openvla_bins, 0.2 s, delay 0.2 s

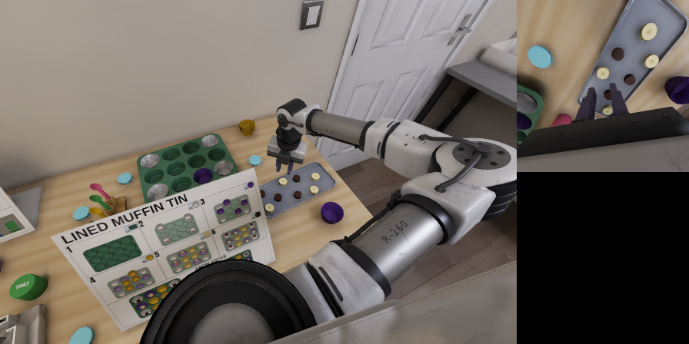R 86 -9 734, 0 61 79, 94 26 -20, 25. Base. Head -16 52. Camera 669, 0 -61 -79

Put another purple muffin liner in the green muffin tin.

156 145 115 128 128 128 59 128 128 128 128 128
